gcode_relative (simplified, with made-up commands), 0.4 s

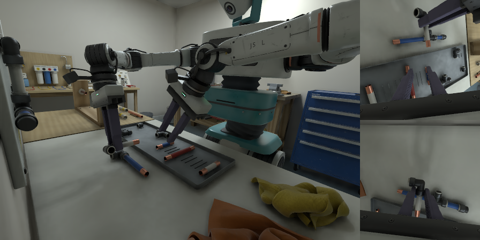R 531 -107 67, 0 28 -96, 0 -96 -28, 25. L 391 -41 96, 7 -50 -86, -2 -87 50, 38. Base. Camera 715 339 282, -68 -68 -27, -72 69 5

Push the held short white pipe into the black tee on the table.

T1 G91 G1 X67.0 Y-40.6 Z-15.2 A-13.2 B0.1 C-0.4 S0.3
T2 G91 G1 X39.3 Y-62.9 Z-23.7 A16.0 B-7.2 C1.5 S38.3
